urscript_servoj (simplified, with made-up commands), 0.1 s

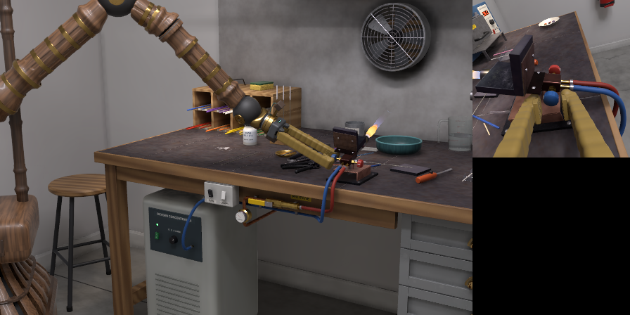R joints -85 46 92 55 -30 -26, 252 1179 870, 48 75 -45, 78 -60 -18, 32. Camera 2232 477 1363, -95 19 -23, 20 98 -1
servoj([-1.4856, 0.8006, 1.6047, 0.9643, -0.5236, -0.4597])
rq_move(196)

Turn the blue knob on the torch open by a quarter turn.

servoj([-1.4856, 0.8008, 1.6045, 0.9653, -0.5237, -0.4611])
rq_move(255)
